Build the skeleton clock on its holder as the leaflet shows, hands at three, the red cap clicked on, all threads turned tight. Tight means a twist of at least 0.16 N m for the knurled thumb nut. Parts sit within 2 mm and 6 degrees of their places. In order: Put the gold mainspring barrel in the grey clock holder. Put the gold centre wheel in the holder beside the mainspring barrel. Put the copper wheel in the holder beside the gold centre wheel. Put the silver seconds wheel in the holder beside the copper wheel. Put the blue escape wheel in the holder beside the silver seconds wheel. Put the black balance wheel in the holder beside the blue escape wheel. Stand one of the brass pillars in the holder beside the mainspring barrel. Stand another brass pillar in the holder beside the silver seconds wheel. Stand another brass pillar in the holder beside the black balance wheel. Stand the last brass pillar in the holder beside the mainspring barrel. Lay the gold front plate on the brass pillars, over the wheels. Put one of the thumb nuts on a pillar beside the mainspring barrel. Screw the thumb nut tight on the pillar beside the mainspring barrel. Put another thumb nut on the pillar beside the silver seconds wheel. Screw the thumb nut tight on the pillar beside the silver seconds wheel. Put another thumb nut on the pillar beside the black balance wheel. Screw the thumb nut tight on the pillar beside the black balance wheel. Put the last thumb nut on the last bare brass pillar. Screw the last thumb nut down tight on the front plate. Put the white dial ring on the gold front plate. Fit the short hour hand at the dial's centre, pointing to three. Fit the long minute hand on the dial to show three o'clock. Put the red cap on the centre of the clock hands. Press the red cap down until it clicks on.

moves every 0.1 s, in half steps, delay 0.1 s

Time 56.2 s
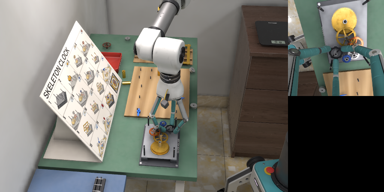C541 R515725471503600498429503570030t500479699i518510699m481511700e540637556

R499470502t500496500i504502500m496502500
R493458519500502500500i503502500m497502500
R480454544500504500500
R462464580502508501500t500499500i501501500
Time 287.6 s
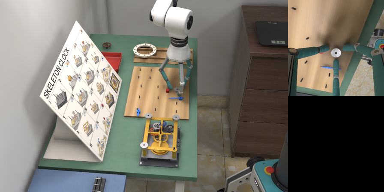C541 R526732530500600500594500465037t500475699i522513699m479513699e556622605

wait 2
Rt500505500i496497500m504497500
Ri491495500m508495500
Rt500505500i496498500
Rt500505500i496498500m504498500
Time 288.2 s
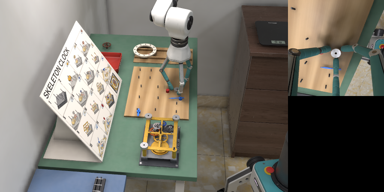C541 R526732530500600500594500465025t500480699i516509699m484509699e556623605

Rt500505500i498499500m502499500
Rt500504498i493496498m506497498
Rt500508497i487492495m513492495
Rt500511495i483489493m517490493
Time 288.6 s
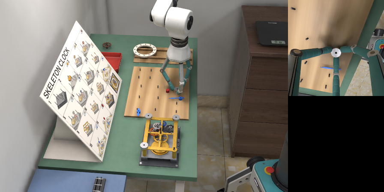C541 R526732530500600500594500465021t500483699i514509699m486508699e556623605

R502490497502498501500t500513496i483490493
R502476497502496501500m516490494
R501462487500484500500t500513496i483489493m516490493
R500450474500464500500m517489493
